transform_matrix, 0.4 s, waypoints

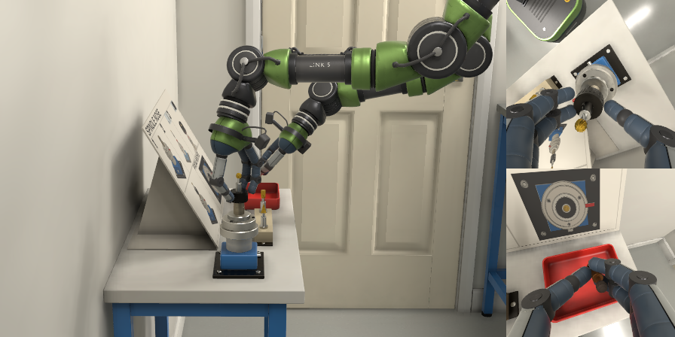R 528 -320 86, 57 -32 -75, -33 -93 15, 0, tips 0 -7 145, 12 7 146, -12 10 147. L 633 72 162, -13 -11 -99, 74 66 -17, 33, tips 0 24 143, 12 -27 147, -12 -23 147. Base. Camera 789 1486 626, -13 -95 -28, -99 13 0
right matrix: 0.751 -0.327 0.574 0.528 -0.159 -0.933 -0.324 -0.320 0.641 0.152 -0.752 0.086; gripper: 0.000; thumb: 0.000 -0.007 0.145; index: 0.012 0.007 0.146; middle: -0.012 0.010 0.147
left matrix: -0.666 0.735 -0.127 0.633 0.746 0.656 -0.115 0.072 -0.001 -0.172 -0.985 0.162; gripper: 0.033; thumb: 0.000 0.024 0.143; index: 0.012 -0.027 0.147; middle: -0.012 -0.023 0.147
base: 0.000 0.000 0.000

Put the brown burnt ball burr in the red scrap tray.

right matrix: 0.667 -0.142 0.731 0.535 -0.073 -0.989 -0.125 -0.314 0.741 0.031 -0.671 0.074; thumb: 0.000 -0.003 0.144; index: 0.012 0.005 0.146; middle: -0.012 0.004 0.145
left matrix: -0.670 0.731 -0.131 0.631 0.743 0.660 -0.115 0.073 0.002 -0.174 -0.985 0.210; gripper: 0.060; thumb: 0.000 0.039 0.145; index: 0.012 -0.038 0.146; middle: -0.012 -0.039 0.146
base: 0.000 0.000 -0.001
